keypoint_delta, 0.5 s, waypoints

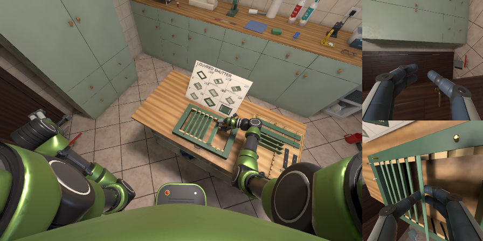R 261 862 442, -47 85 23, 75 52 -41, 0, tips 0 -9 144, 12 8 146, -12 9 146. L -583 509 302, -71 26 66, 16 96 -21, 20, tips 0 19 146, 12 -18 147, -12 -18 147. Base. Camera 931, 0 87 49, 100 0 0

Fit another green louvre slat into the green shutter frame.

R492511504503503499496499502t500526485i500476486m500475486 L500500500499496501501504499t500500500i500500500m500500500 B500500500
